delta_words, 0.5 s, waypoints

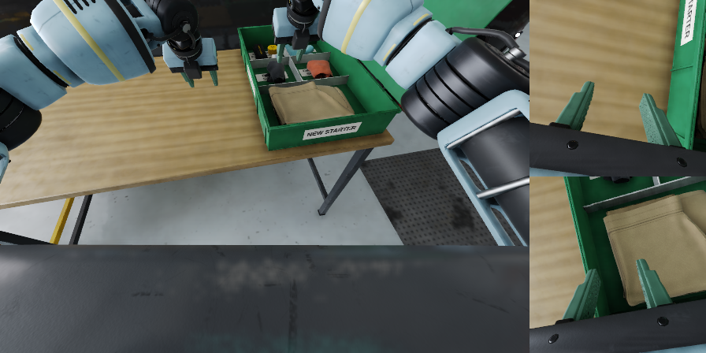R 69 268 565, -8 89 45, 98 0 17, 45. L -174 309 512, -5 89 44, 99 0 11, 56. Base. Head 0 58. Camera 518, 0 85 53, 100 0 0

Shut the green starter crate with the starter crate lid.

R right 70 up 30 near 40 tipaway 9 cw 1 tipleft 3 L left 39 down 3 near 49 tipnear 1 cw 2 open 12
